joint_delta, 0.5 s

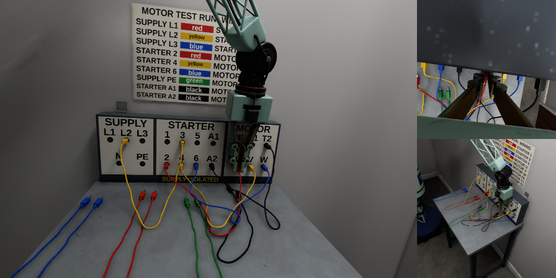R joints 36 57 78 11 42 -69, 825 -535 88, 13 6 -99, 41 -91 0, 12. Torso joints 201. Base. Camera 156 -617 337, 93 27 -24, 29 -95 7

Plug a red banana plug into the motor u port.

R495502494502500505488 B500500500
